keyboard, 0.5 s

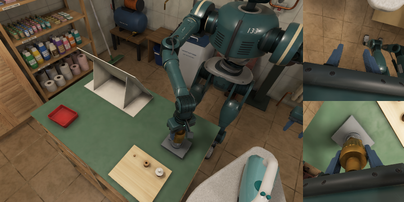R 128 702 425, 0 100 0, -91 0 -40, 55. L 634 674 426, 0 100 0, -79 0 61, 50. Base. Camera 805, 1 75 67, 100 -1 0

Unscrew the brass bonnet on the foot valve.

R> d1 i1 q64 x10
